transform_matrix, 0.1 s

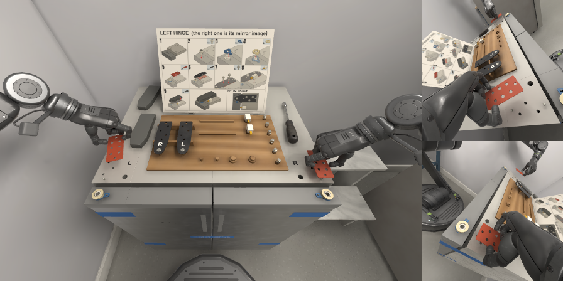R 403 -326 26, 0 0 -100, 0 100 0, 26, tips 16 19 107, 16 74 108, 6 45 63, -10 42 56, -22 42 51. L 472 296 59, 2 -3 -100, -26 96 -4, 26, tips 16 -19 107, 16 -74 108, 6 -45 63, -10 -43 56, -22 -42 51. Base. Head 0 43. Camera 128 0 465, 65 0 -76, 0 -100 0
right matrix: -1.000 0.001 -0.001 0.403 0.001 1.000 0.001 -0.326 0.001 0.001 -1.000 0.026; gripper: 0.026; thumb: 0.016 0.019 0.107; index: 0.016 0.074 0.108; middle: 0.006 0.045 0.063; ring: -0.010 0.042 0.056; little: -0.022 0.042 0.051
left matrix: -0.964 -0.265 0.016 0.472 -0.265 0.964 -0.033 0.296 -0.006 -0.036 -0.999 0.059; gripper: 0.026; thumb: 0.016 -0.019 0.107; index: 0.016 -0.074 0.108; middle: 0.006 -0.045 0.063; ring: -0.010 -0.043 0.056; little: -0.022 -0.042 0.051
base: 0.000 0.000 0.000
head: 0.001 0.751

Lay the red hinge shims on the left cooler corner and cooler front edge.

right matrix: -1.000 0.000 -0.002 0.403 0.000 1.000 -0.002 -0.328 0.002 -0.002 -1.000 0.012; gripper: 0.010; thumb: 0.016 0.026 0.105; index: 0.018 0.065 0.106; middle: 0.006 0.045 0.062; ring: -0.010 0.042 0.057; little: -0.022 0.042 0.050
left matrix: -0.996 -0.093 0.000 0.444 -0.093 0.995 -0.034 0.315 0.003 -0.034 -0.999 0.043; gripper: 0.010; thumb: 0.016 -0.027 0.105; index: 0.018 -0.065 0.105
